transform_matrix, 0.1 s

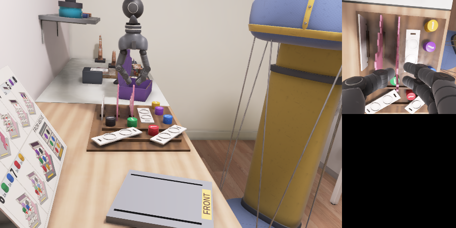R 556 -412 950, -5 3 -100, -83 56 6, 15, tips 0 -19 176, 15 18 178, -15 18 178. Base. Camera 1212 423 1198, -69 -64 -34, -71 70 10
matrix: -0.561 -0.826 -0.050 0.556 -0.828 0.561 0.029 -0.412 0.004 0.058 -0.998 0.950; gripper: 0.015; thumb: 0.000 -0.019 0.176; index: 0.015 0.018 0.178; middle: -0.015 0.018 0.178
base: 0.000 0.000 0.000

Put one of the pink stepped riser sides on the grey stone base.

matrix: -0.554 -0.830 -0.061 0.557 -0.833 0.553 0.030 -0.411 0.008 0.067 -0.998 0.919; thumb: 0.000 -0.020 0.176
